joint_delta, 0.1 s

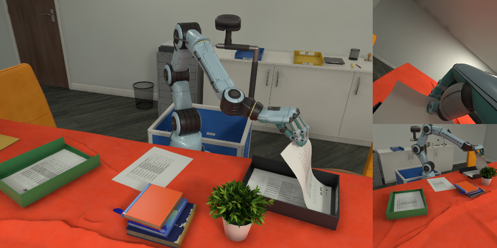R joints -40 -32 55 93 97 44 -113, 572 505 240, 6 63 -78, 7 78 63, 0, tips 18 45 149, 25 63 150, 4 59 150, -15 57 145, -32 59 130. Camera 1535 404 730, -86 -27 -44, -30 95 1

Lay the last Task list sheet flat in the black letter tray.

R540447544547532547440500t500509497i500495498m500497499r500500500l500500500
